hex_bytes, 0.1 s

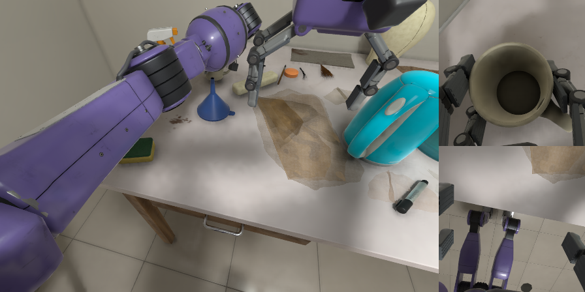R 125 178 242, 0 100 0, 97 0 -25, 128. L -24 358 737, -38 71 59, 84 0 54, 76. Head 14 50. Camera 437, 0 77 64, 100 0 0

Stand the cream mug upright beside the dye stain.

80080180080080080000186E7D27237A08038617C0800800
